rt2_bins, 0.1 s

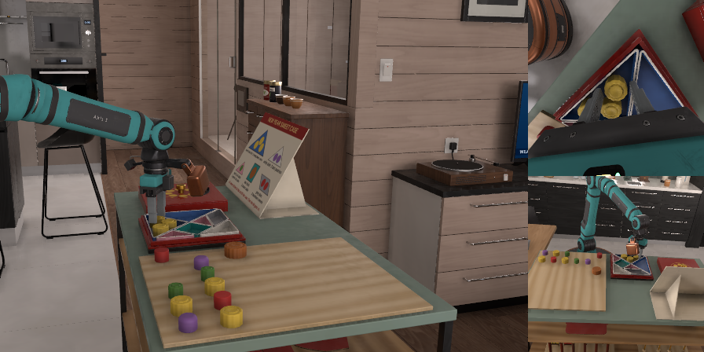R 539 459 49, 0 0 -100, 31 95 0, 48. Camera 666 -1063 512, 10 97 -23, 99 -10 1

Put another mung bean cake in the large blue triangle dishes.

0 127 128 134 128 128 128 144
